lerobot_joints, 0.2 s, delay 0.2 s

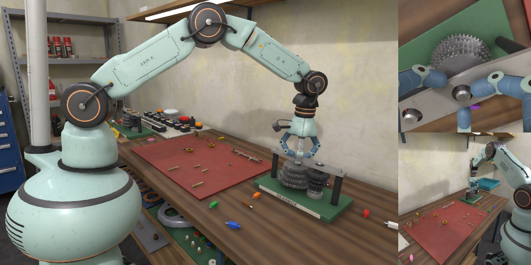R joints 46 46 70 9 59 -69, 419 -442 923, 1 3 -100, 95 31 2, 37, tips 0 -31 133, 14 8 127, -28 16 133. Torso joints 276. Base. Camera -362 -630 1246, 76 58 -30, 61 -79 1
{"j1.pos": 46.4, "j2.pos": 46.1, "j3.pos": 70.3, "j4.pos": 8.7, "j5.pos": 59.4, "j6.pos": -68.6, "grip.pos": 26, "thumb_x.pos": 0.0, "thumb_y.pos": -30.8, "thumb_z.pos": 133.3, "index_x.pos": 14.4, "index_y.pos": 8.0, "index_z.pos": 126.7, "middle_x.pos": -27.8, "middle_y.pos": 15.6, "middle_z.pos": 133.0, "t1.pos": 275.9, "forward.pos": 0.0, "left.pos": 0.0, "turn_left.pos": 0.0}

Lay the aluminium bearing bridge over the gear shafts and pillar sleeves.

{"j1.pos": 46.3, "j2.pos": 46.4, "j3.pos": 70.6, "j4.pos": 8.7, "j5.pos": 58.5, "j6.pos": -68.4, "grip.pos": 15, "thumb_x.pos": 0.0, "thumb_y.pos": -24.8, "thumb_z.pos": 130.2, "index_x.pos": 14.6, "index_y.pos": 8.0, "index_z.pos": 126.8, "middle_x.pos": -21.9, "middle_y.pos": 9.6, "middle_z.pos": 129.9, "t1.pos": 275.9, "forward.pos": -0.1, "left.pos": -0.1, "turn_left.pos": 0.0}
